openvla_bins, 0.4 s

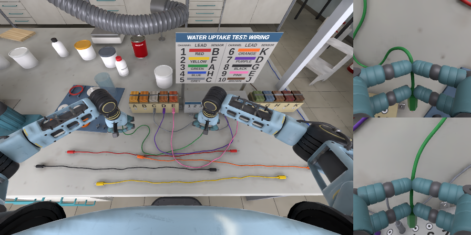R 135 43 675, 2 48 88, -97 -21 14, 0, tips 19 -7 109, 19 7 109, -19 9 109, -19 -9 109. L -252 53 668, -2 49 87, -98 18 -12, 0, tips 19 6 109, 19 -8 109, -19 -8 109, -19 10 109. Base. Head 0 56. Camera 643, 0 -55 -83

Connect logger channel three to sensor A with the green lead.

125 121 144 128 108 99 0 128 128 128 128 128 128 128 127 128 128 128 128 145 117 152 129 147 153 0 128 128 128 128 128 128 128 128 128 128 128 128 128 128 128 128 128
